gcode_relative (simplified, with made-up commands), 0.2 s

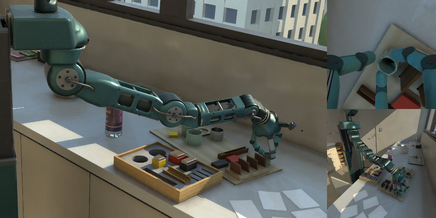R 804 19 929, 33 9 -94, -91 -25 -34, 30, tips 0 -19 150, 22 12 152, -22 13 152. Base. Camera -145 -1353 1663, 34 87 -35, 94 -34 7

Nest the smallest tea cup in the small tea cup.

G91 G1 X0.0 Y0.0 Z0.0 A0.0 B0.0 C0.0 S11.7
